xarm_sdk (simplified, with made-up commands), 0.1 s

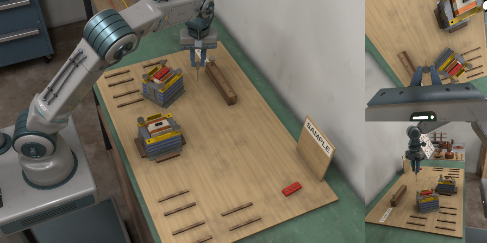R 599 114 208, 1 1 -100, -94 33 0, 21. Base. Camera 144 -849 1138, 25 61 -76, 92 -39 -1
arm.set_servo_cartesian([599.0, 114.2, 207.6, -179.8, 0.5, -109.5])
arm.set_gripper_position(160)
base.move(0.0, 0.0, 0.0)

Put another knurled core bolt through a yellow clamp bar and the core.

arm.set_servo_cartesian([552.5, 86.1, 209.0, -179.8, 0.3, -80.0])
arm.set_gripper_position(83)
